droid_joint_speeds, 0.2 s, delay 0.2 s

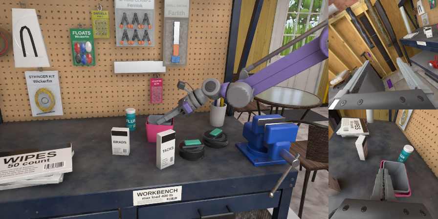R joints 86 29 129 34 42 138, 108 -856 94, 38 -71 -59, -86 -51 7, 2. L joints 23 -28 111 89 77 62, 342 77 287, 58 -81 -7, -76 -51 -41, 80. Torso joints 319. Camera 847 -347 483, -78 -52 -35, -56 83 2

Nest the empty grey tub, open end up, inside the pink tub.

[0.00, 0.00, 0.00, 0.00, 0.00, 0.00, 0.73, 0.00, 0.00, 0.00, 0.00, 0.00, 0.00, 0.00, 0.000]
